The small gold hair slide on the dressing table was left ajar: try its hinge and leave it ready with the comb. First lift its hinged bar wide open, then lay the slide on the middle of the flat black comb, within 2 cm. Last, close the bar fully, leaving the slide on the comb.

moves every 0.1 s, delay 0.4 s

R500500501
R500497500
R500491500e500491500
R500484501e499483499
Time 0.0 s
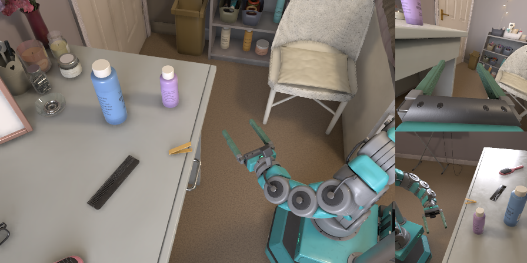C554 R529700399460507591591495540080e602655343

R500477501e500478500
R500473501e503477502
R501476501e502479501
R501480501e500480499
R500480500e499480499
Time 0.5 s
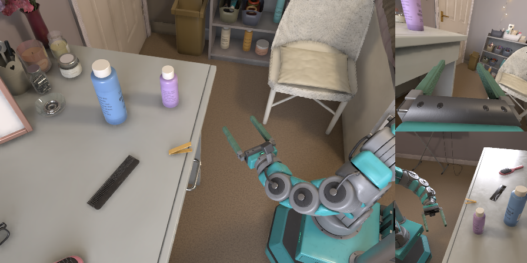C554 R529693399460507591591495540080e602648343

R500480500e499480499
R500482501e499481499
R500487501e497483498
R500494501e497490498
hold
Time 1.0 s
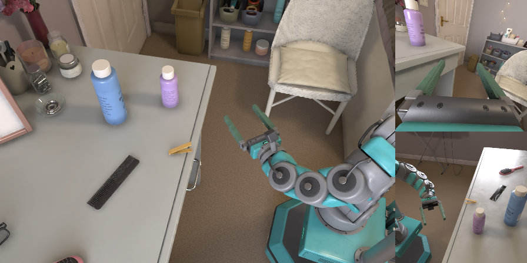C554 R529681399460507591591495540080e602637343

hold
hold
hold
R497493499501496497460
R493487497503492494460
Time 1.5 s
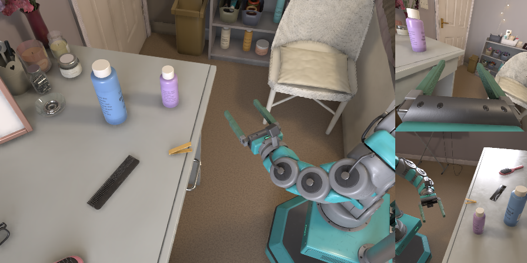C554 R529678399460507591591495540080e601632343

R490483495504489492460
R488482494505487491500
R488483493506485490500
R488483493507485490460
R488485493507486490462
R488487493507486490500
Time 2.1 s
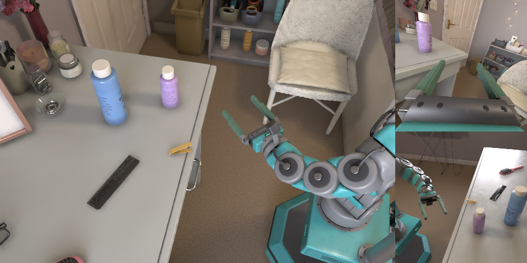C554 R526673397452507587586486549080e607631345

R489489493507485491500
R490489492507485491500e520499511
R490491492508486491500e517499509
R490493491509486491500
R490495491509486491500
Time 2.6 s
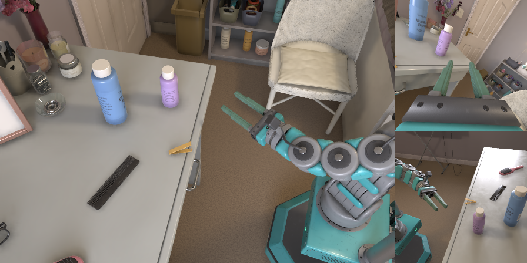C554 R519665393432509573566464566035e620629351

R490496492509486492500
R491497492509486492500
R491498491509485492500
R491498491509485492500e505499495
R492501491510486492500e502496505
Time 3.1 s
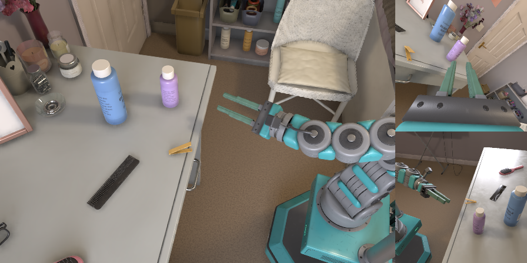C554 R514660388417512555540444572024e628629353

R492502491510486492500e500494516
R492504490510486492500
R492503491510487493500
R492505490511486494500
R492506491511486494500
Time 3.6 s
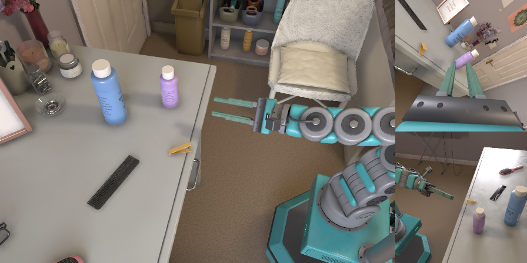C554 R509659383408517535512427567024e631629350

R492507491511487494500
R493508490511487493500
R493508492511487494500
R493508491511487494500
R493508492512487495500
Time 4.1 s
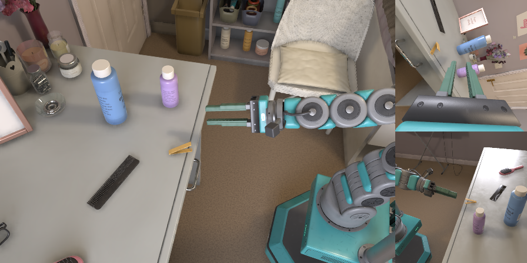C554 R504662377404525514484414548024e628625364

R494509491512487495500
R493510492512487494500
R493511492511488494500
R494510493510489495500
R495506494509490497500
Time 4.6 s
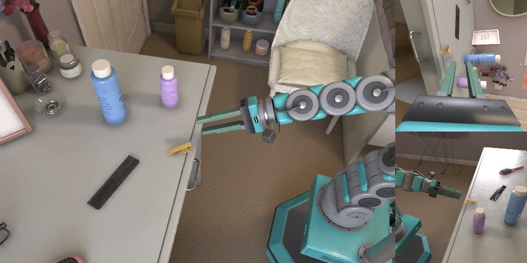C554 R500666372406535499466409524024e624624369

R496504496506493498500
R498503498503496498500e494498497
hold
R501500500500500500500
R501500501
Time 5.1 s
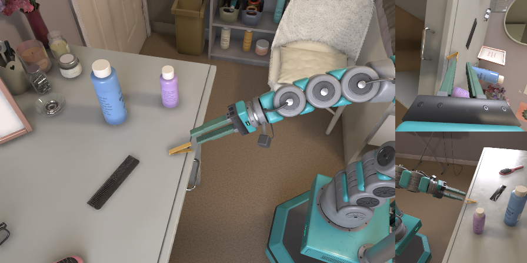C554 R497672367412546487455411495024e616622373

R499501501
R490506499
R482512496
R480513496
R483509498
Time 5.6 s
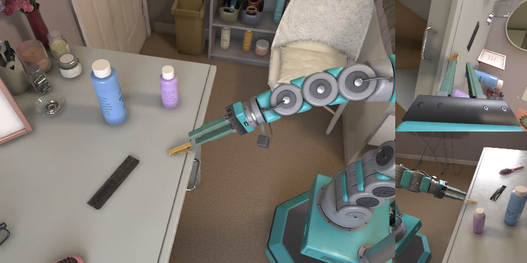C554 R496672367413547487454412493024e616622372

R488505499
R493504500500500499500
R496503500501500495500
R498502500502500490500
R497502501502500487500
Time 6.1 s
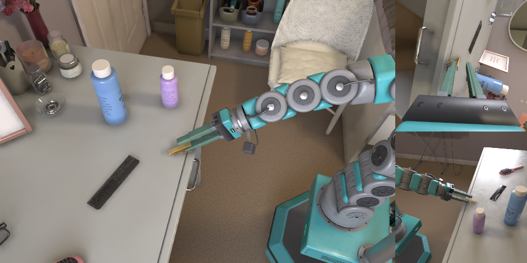C554 R488677366413547486454412493024e607623374

R497502500502500486500
R498502501502500488500
R499502501501500492500
R501500501500500501500
R504497502499500508500
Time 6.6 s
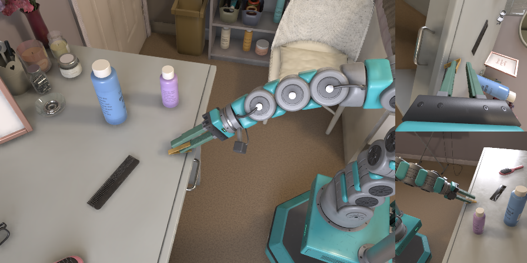C554 R485679365421561488440420491024e597620361

R515490503498500510500
R525483505498500508500
R530484505499500504500
R526487505500500501476
R516500504
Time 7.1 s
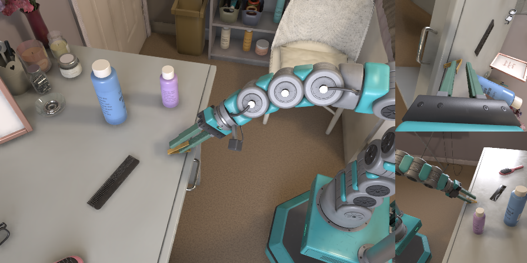C554 R486679365424564488437423490024e597620360

R507509502
R501509501
R500503501
hold
hold
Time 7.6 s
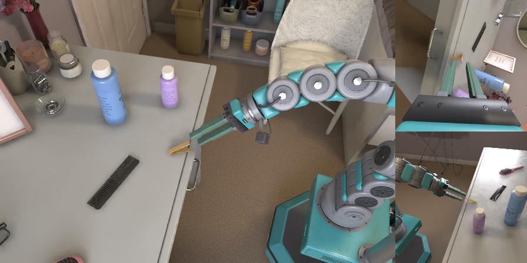C554 R498673367419557487443418492024e613620363

hold
hold
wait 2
R501499502
hold
hold
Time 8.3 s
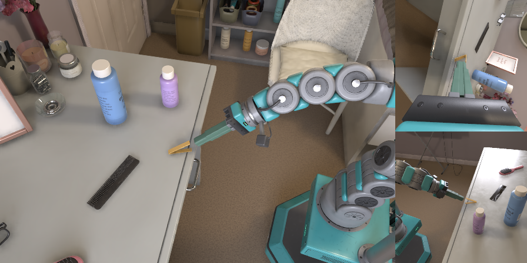C554 R498676367419558487443418491000e613620364

R500500501
hold
R499501501
R493506500
R487511498500501501500
R487511498
R490508498
R492505500
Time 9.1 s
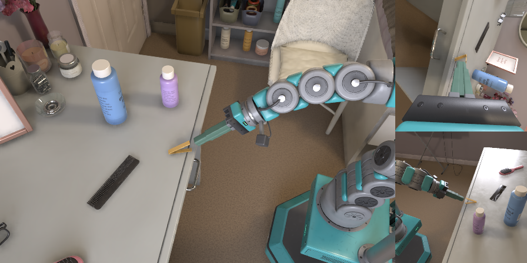C554 R498676367419558487443418491000e613620364

R494504500500500500510
R498502500500500500508
R500501501500500500512
R499500501
R499499500500500500518
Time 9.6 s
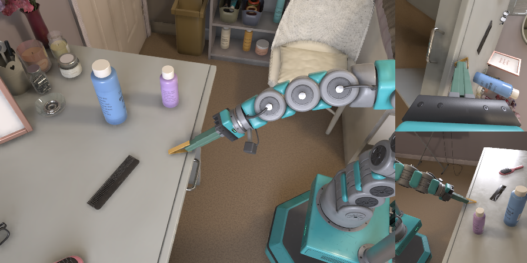C554 R491681366419557488443418492000e605622366

R498500500
R498501500500499499514
R499502500
R499503500500500499508
R499502500
